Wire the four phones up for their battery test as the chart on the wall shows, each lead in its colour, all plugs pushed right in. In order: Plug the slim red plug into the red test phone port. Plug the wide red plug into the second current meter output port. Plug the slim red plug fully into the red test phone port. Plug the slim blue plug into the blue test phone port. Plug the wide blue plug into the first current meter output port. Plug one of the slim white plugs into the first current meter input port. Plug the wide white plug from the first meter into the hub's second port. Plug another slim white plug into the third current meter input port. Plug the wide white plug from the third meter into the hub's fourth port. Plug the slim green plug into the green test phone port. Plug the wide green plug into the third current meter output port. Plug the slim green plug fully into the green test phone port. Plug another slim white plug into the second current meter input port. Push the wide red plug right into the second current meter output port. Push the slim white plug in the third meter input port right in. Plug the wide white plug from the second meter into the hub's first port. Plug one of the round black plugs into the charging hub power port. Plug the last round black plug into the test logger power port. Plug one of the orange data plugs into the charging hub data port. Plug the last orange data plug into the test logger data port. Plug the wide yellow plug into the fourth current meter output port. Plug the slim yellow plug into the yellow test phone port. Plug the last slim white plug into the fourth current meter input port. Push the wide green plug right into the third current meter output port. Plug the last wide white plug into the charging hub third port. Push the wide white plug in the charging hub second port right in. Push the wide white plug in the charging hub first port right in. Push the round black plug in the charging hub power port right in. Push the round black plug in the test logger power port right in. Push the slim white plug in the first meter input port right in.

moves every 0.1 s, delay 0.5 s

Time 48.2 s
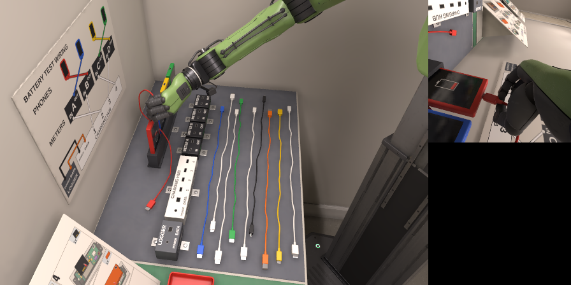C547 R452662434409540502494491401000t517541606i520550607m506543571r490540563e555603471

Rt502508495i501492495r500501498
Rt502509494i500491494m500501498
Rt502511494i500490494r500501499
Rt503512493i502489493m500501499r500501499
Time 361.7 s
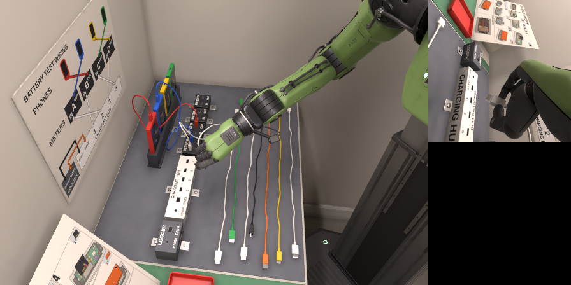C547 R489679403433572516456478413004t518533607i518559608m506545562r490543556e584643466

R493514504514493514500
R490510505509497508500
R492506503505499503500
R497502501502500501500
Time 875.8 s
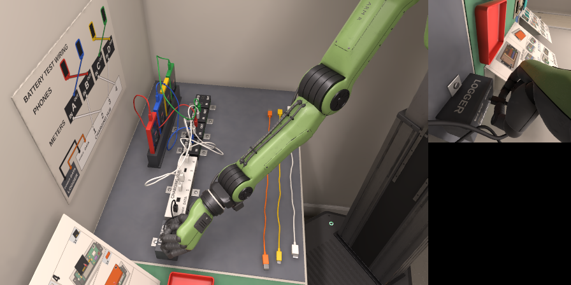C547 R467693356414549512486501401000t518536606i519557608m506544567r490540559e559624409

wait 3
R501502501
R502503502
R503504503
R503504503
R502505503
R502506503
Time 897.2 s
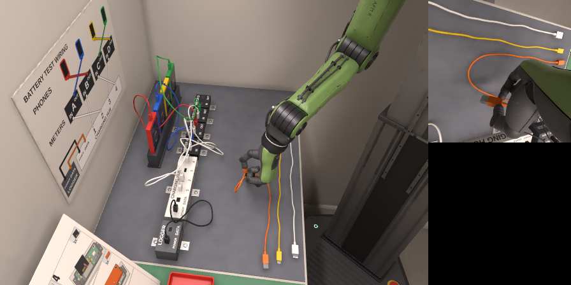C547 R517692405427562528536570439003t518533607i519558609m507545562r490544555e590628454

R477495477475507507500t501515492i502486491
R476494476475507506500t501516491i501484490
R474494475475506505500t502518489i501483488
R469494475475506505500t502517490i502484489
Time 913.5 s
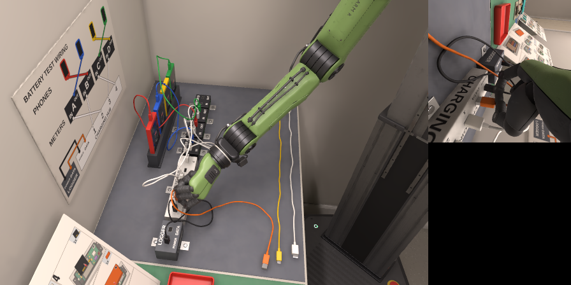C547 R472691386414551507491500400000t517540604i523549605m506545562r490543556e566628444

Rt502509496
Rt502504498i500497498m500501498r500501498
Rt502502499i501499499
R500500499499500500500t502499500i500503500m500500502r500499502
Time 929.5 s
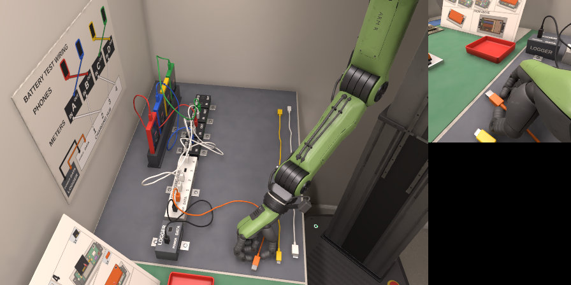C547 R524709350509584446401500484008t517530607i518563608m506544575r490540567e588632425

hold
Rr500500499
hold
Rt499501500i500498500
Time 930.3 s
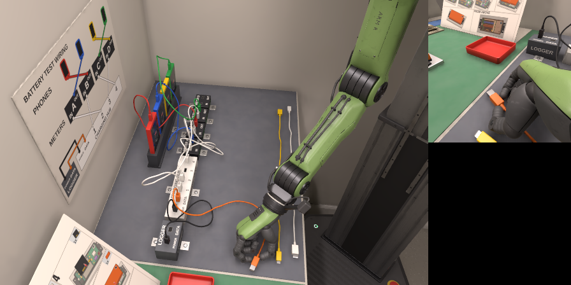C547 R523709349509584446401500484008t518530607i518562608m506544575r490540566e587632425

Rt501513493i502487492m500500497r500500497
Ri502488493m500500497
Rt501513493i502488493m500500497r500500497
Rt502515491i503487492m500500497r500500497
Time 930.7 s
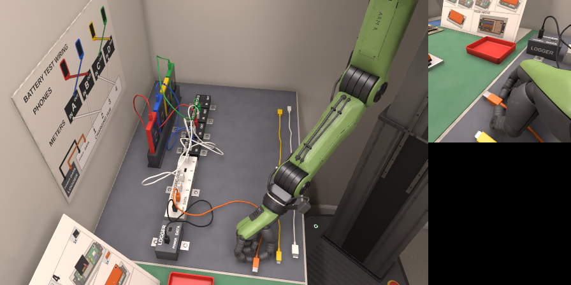C547 R523709349509584446401500484004t518532607i519559609m506544575r490540566e587632425

Rt501512493i502489494m500500497
Rt501510494i502490494m500500497r500500497
Rt501509495i502491495
R500501500t500504498i501496498m500500499r500500499
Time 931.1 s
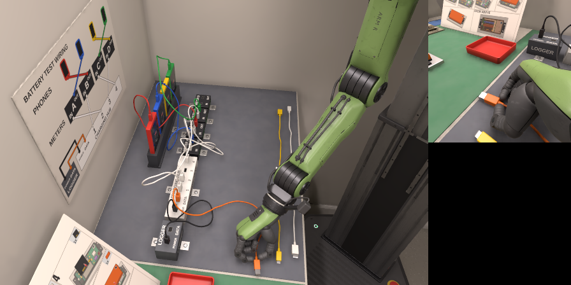C547 R523709349509584446401500484001t518534606i518558607m507544572r490541563e587632425

Rt500499500i500501500m500500502r500500502
Rt500498500i500502500r500500502
R499501501t500496501i499503500
Rt500495500i499504500
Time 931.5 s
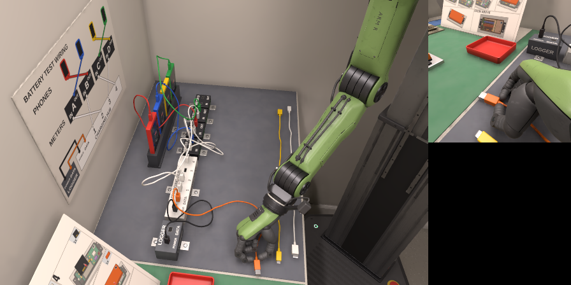C547 R523709349509584446401500484001t518534606i518558607m507544568r490541560e587632425

R499500499
R500500497i499503500
R500500495
R500500494t500501501i500502501
R501501494
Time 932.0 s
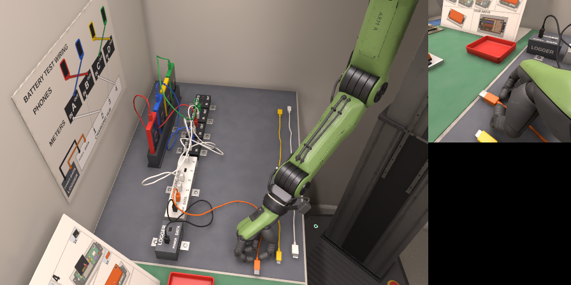C547 R523709349509584446401500484004t518533606i518559607m507544569r490540561e587632425

R501502496t500501500
R501502498500500500500
Ri499500500
hold
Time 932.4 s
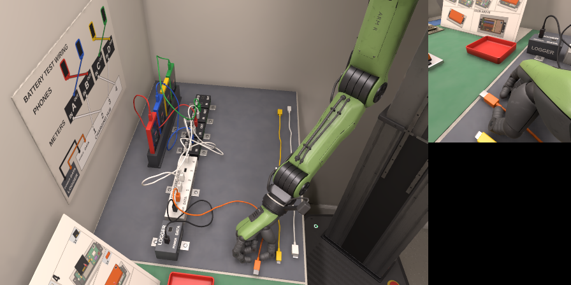C547 R523709348509584446401500484009t518529606i518563607m507544570r490541561e587632424

hold
hold
R500501500t499495501i499505501m500500501r500500502
R500499501i499506501m500500503r500500503
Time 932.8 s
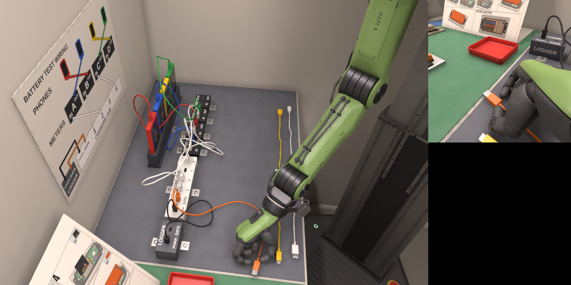C547 R523709347509584446401500483008t518530606i518563607m507544570r490541561e586632423

R500497501t498495501m500500504r500499504
R501494500r500500504
R501492498t499500500i500499500
R502493496t500501500r500500501
R501495495
R501497496500499500500
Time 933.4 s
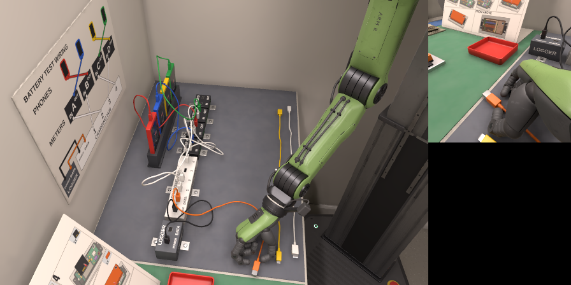C547 R523709348509584446401500484014t518526607i517568608m507544571r490540563e586632423

hold
R500499499500500500500
hold
hold
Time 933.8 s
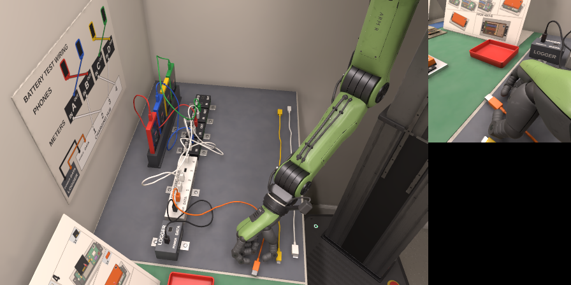C547 R523706347509584446401500483015t517526607i517568608m507544574r490540566e588632424

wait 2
R499502499
R499504498501499500500
R499505498
R500505499
R500505500
R500506500
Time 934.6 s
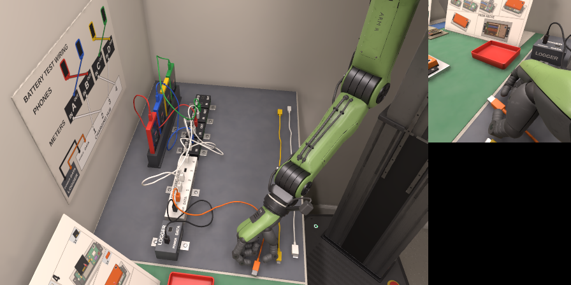C547 R524706346510584446401500483015t517526607i517568608m507544574r490540566e588632424

R500505500
R500504500
hold
hold
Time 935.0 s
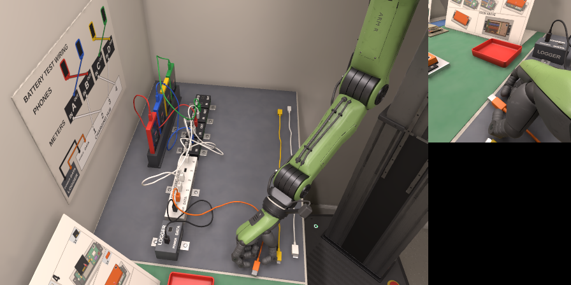C547 R523708345510584447402500482015t517526607i517568608m507544574r490540566e587632422

Rt501504500i501495500
R500503501
Rt500504500
Rt499503500i500495500
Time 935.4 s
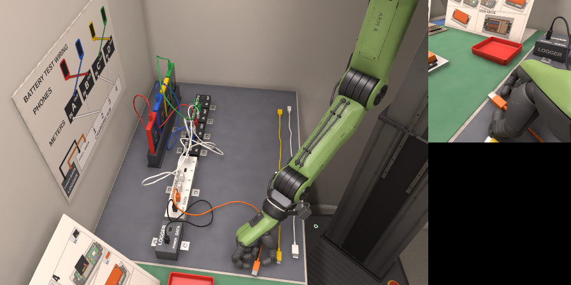C547 R523709345510584447402500482015t517526606i517568608m507544574r490540566e586632421

Rt499503500i500495500
Ri500495500
Rt500504500i501495500
Rt499500499i500499499
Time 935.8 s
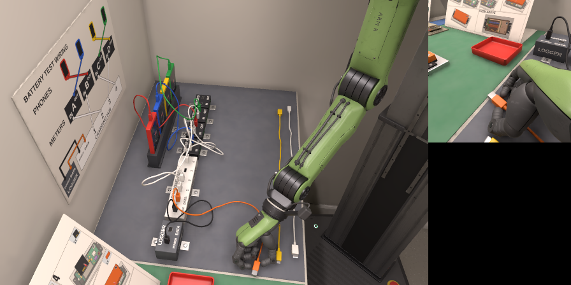C547 R523709345510584447402500482010t518528606i518564608m507544574r490540566e586632421

Rt500507496i501493496m500500499r500501498
Rt501514493i503488492m500500497r500500497
Rt501517492i503485491
Rt502517492i502484490m500500497r500500497
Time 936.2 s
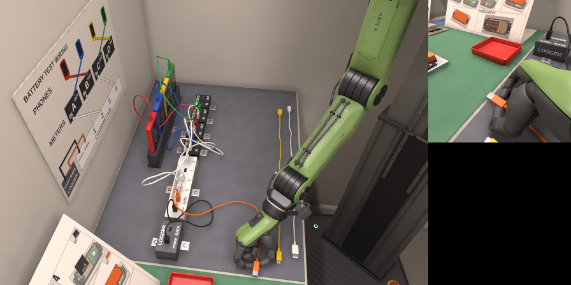C547 R523709345510584447402500482007t518530607i518560608m507544574r490540566e586632421

Ri499484490m500500497r500500497
Rt503517491i502482489m500500497r500500497
Rm500500497r500500497
R501500501500500501500m500500497
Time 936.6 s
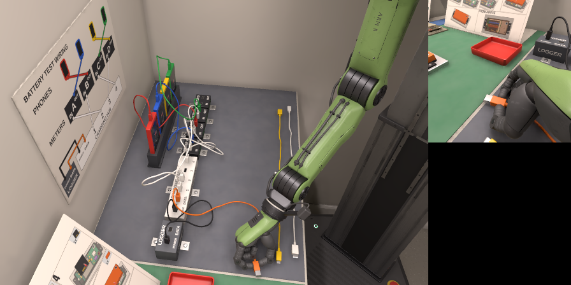C547 R523709345510584447402500482002t518533605i522558607m507544572r490540564e585632421

R497492503501497504500m500500497r500501497
R491484504503494509500m500500497
R483481505507490514500t502512493i503486492m500500497r500501498
R479483507512486516500t501508496i502491495r500501498
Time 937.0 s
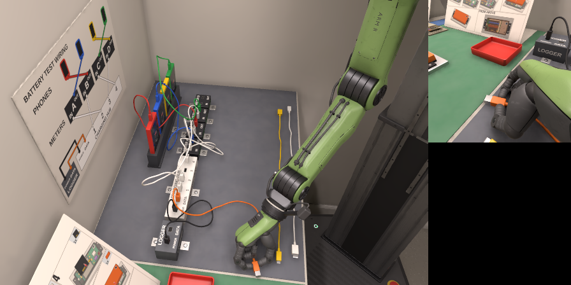C547 R523709345510584447402500482002t517534606i519559608m507544568r490540561e585632421

R478484507515484517500t501507496m500501498
R479485506515484517500r500501499
R480484504515484516500r500501499
R481483504516485516500
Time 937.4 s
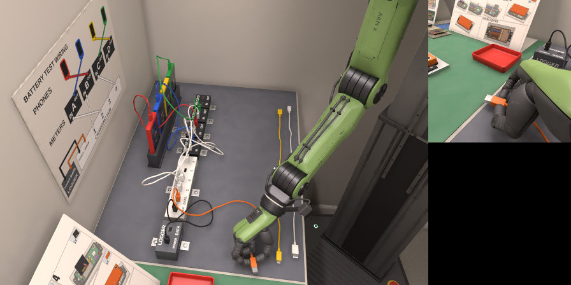C547 R520705346505587450403492476002t517534606i518558608m507544564r490541557e586632423

R481483505515484516500
R482484506515485517500
R481487508515485518500
R480490510515485518500
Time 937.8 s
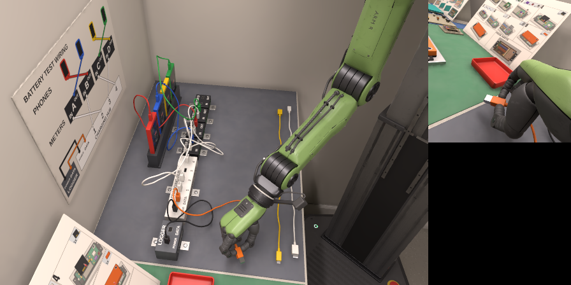C547 R510699350491595469416477451003t517534606i519558608m507545562r490542556e583632426

R480494511514486518500m500500501
R481496511514486519500
R483497511514486519500
R485497509514486519500
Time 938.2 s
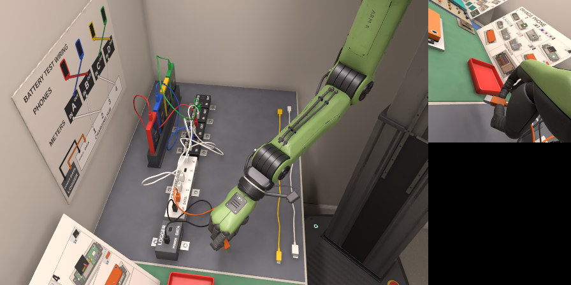C547 R502691353473595487436472428003t517534606i519558608m507545562r490543555e579632427

R487497508514487520500
R488496506514487520500
R489496505514487520500
R487497504513489518500
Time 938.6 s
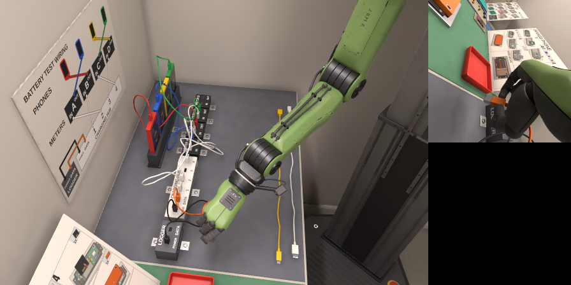C547 R492689358449586499461475411003t517534606i519558608m507545563r490543555e576632429

R486500504511493513500
R486501504507496507500
R492501502504499503500
hold
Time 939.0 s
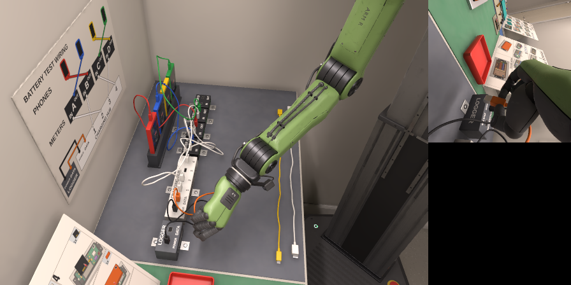C547 R486686361426567502485487402003t517534606i519558608m507545563r490543555e574631431

R501500500500500500500
hold
hold
hold
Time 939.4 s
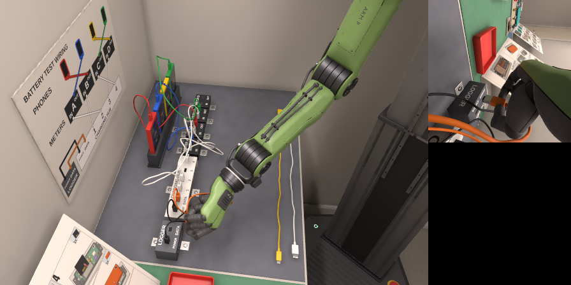C547 R480686363416553503496499400003t517534606i519558608m507545563r490543555e571631430

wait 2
R494505500504500500500t501509496i502489495
R487510500507499500500
R486510499505500500500
R488508500502500500500
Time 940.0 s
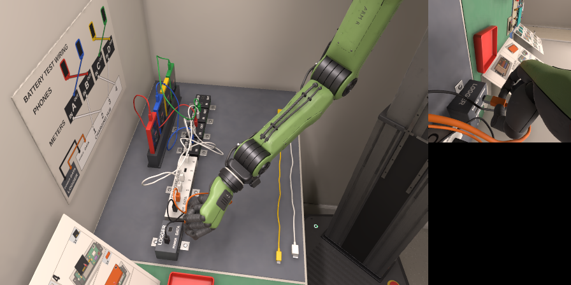C547 R480686363415553503496500400003t517534606i519558608m507545563r490543555e571631430

R490504501501501501500t501510495i500489493
R490502502
R490500501
R490500501500501500500
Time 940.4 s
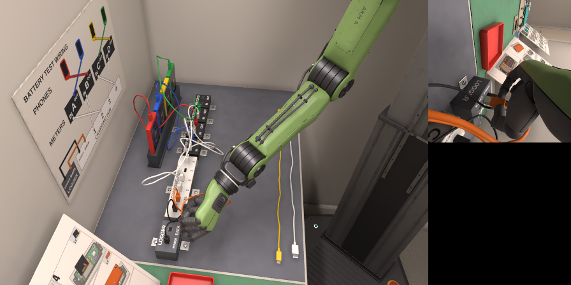C547 R476688363415553506497506400002t517534606i520558609m507545563r490543555e568630428

R492500501
R495500500
R498500500500500500500
Rt502512494i503488493
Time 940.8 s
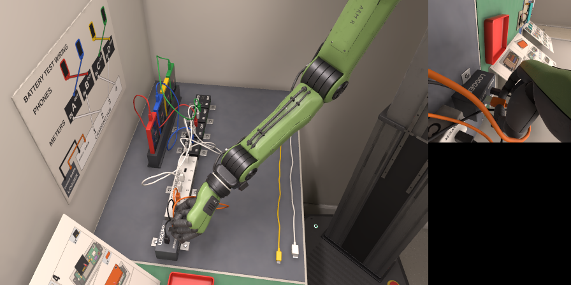C547 R472690364415552507496507400003t517534607i518558609m507545563r490543555e564629425

Rt502511495
hold
Rt502513494i499488493
Rt502515492i497486491
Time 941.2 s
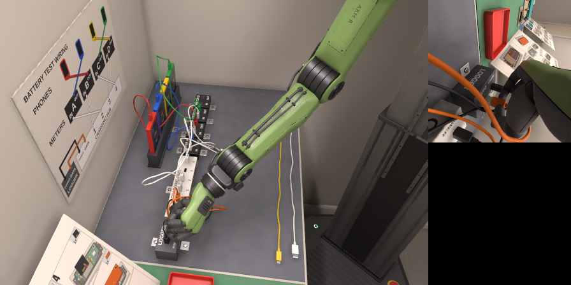C547 R469690364415552508495507400003t517533607i518558609m507545563r490543555e561628424

Rt502511494i495491494m500500499
hold
Rt503511494i498488493
Rt503514493i501485491
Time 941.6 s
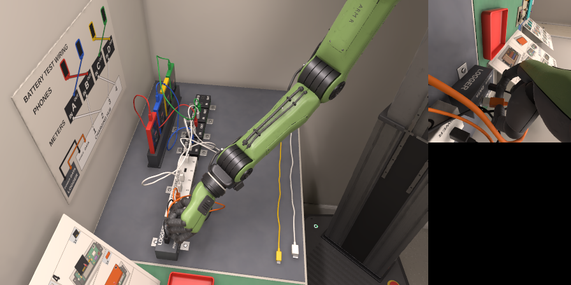C547 R470690364415552508494507400002t517533607i524557609m507545563r490543555e561628424

Rt502510495i501488493
Rt503511494i502487492
Rt502511495i502488493
hold
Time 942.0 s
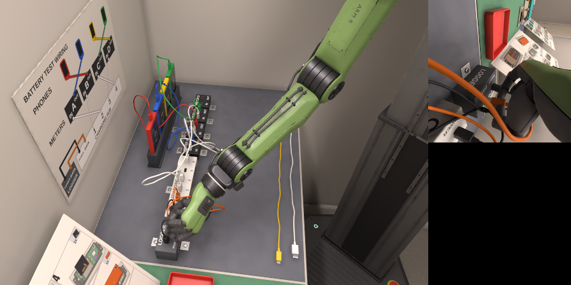C547 R469690364415552508495507400002t516534606i520558609m507545562r490543555e561628424

hold
R502500501496499504500
R503501503492499507500
R503502503494499505500
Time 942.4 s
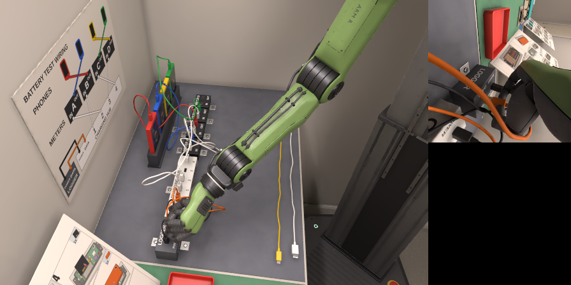C547 R469690364415552508495507400003t517534607i518558609m507545562r490543555e561628424

hold
R500501499
R500501499
R500501499
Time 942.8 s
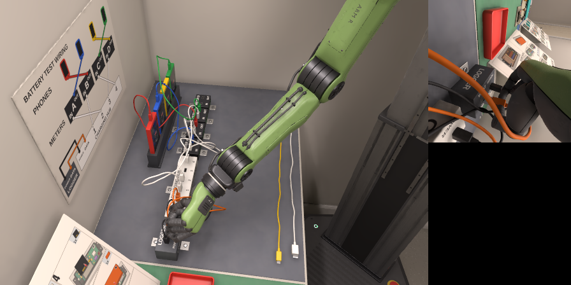C547 R469690364413549506495503400003t516533607i518558609m507545562r490543555e561628424

R500501500
hold
R501501501
hold
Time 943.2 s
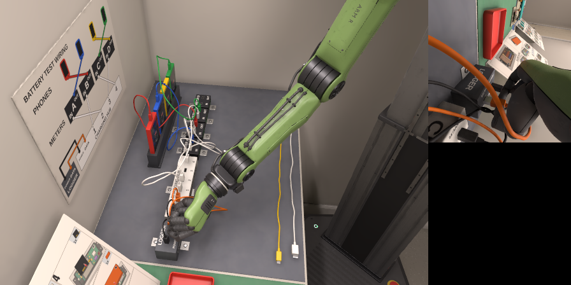C547 R470691364412547503496499400003t516533607i518558609m507545562r490543555e562629425

R500501500
R500502500
hold
R501502501t502512494i502487493m500500501
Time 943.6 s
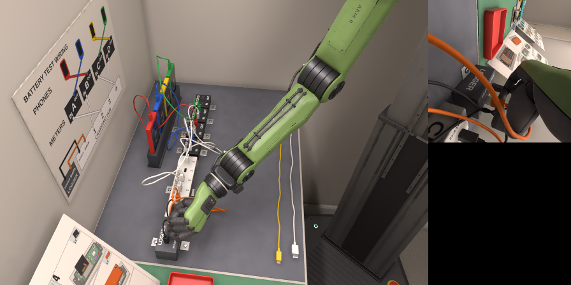C547 R470691364412546503496499400003t516533607i518558609m507545562r490543555e561628425

Rt502514492i503485491r500500501
Rt503516491i504484490
R500502501t503518490i504482488
Rt503520488i504480486
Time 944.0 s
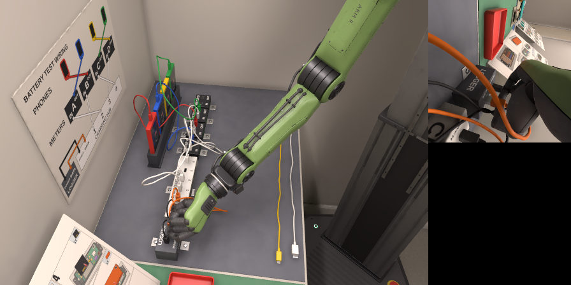C547 R470691364411546503496499400003t516533607i518558609m507545562r490543555e561628424

Rt504522487i505479485
R500502500
R500503500500500500500
R500503500499500500500
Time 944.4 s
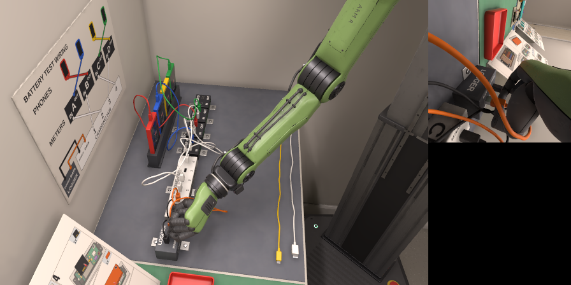C547 R470691364411546503496499400003t517533607i518558609m507545563r490543556e561628424

R500503501
R500504501499500500500
R500504502498500500500
R500505502
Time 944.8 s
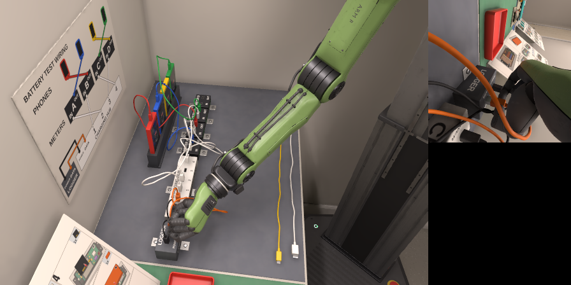C547 R470691364411546503496499400003t517534607i518558609m507545563r490543556e561628424

hold
R500505501
R500506501
R501507501
